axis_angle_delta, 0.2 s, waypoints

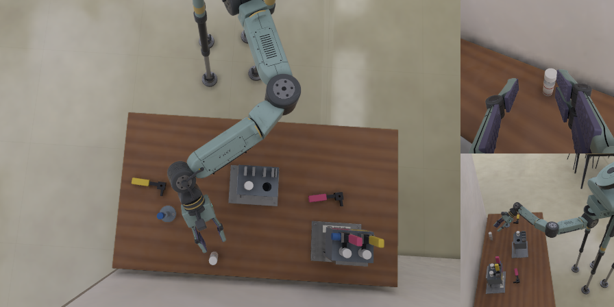R 966 -191 149, 80 21 -57, 25 -97 0, 52. Base. Camera 825 -119 1146, -12 2 -99, 13 99 0

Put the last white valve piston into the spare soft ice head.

position: 2.7 -1.9 -1.5; rotation: -0.10 -0.70 0.71 0.7
